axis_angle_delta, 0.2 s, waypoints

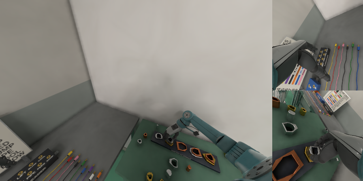R 363 -428 53, -1 1 -100, 32 95 0, 34, tips 15 21 124, 24 67 125, 7 72 124. L 409 341 257, 0 0 -100, -100 0 0, 96, tips 15 12 123, 21 -106 124, 4 -106 125. Base. Head -25 30. Camera 108 -38 689, 79 -36 -50, -42 -91 0

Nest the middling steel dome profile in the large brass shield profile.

right position: 0.1 -0.1 -0.2; rotation: -0.75 -0.12 0.65 0.1; gripper: 1.9; thumb: 0.2 1.9 -0.4; index: -0.2 -1.0 -0.3; middle: 0.0 -0.9 -0.3
left position: 0.0 0.0 0.0
base: 0.0 0.0 0.0
head: 0.1 0.1
